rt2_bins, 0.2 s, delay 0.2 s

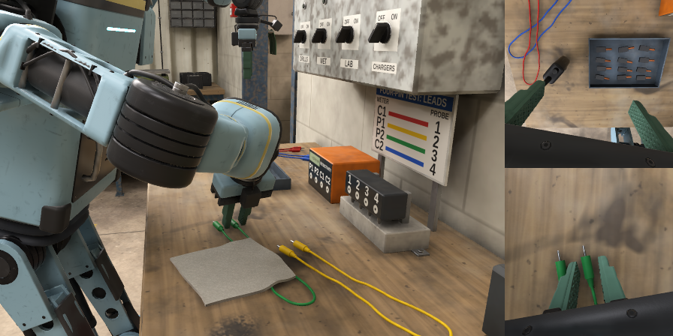R 346 -59 15, -20 36 -91, 87 49 0, 25. L 358 393 280, 0 0 -100, 0 -100 0, 110. Base. Camera 405 -868 363, -3 96 -28, 100 3 0

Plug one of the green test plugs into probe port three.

0 128 128 128 128 128 128 254 128 128 128 128 128 128 0 128 128 128
